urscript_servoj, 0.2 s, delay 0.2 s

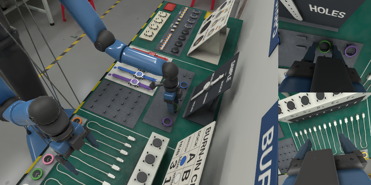R joints 2 10 122 0 -110 0, 527 -227 191, 39 0 -92, -2 -100 0, 94. L joints 2 32 58 -1 -77 2, 673 234 19, 23 2 -97, 7 -100 0, 53. Torso joints 702. Camera 796 -383 858, -29 56 -78, 88 48 2
servoj([0.0286, 0.1823, 2.1310, 0.0066, -1.9178, -0.0081]) # right
rq_move(0) # right
servoj([0.0268, 0.5601, 1.0152, -0.0097, -1.3421, 0.0429]) # left
rq_move(111) # left
set_torso([0.702])

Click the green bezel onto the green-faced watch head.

servoj([0.0271, 0.5590, 1.0100, -0.0082, -1.3314, 0.0424]) # left
rq_move(219) # left
